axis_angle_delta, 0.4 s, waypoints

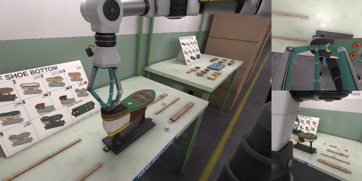R 508 163 208, 0 0 -100, -63 -77 0, 11, tips 0 -12 199, 11 6 199, -10 6 199. Base. Camera 242 495 482, 39 -80 -45, -89 -46 5

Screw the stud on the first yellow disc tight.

position: 0.0 0.0 0.0; rotation: 0.00 0.00 -1.00 57.7; gripper: 0.0; thumb: 0.0 0.9 -0.3; index: -1.6 -0.6 -0.6; middle: 1.3 -1.0 -0.6
base: 0.0 0.0 0.0
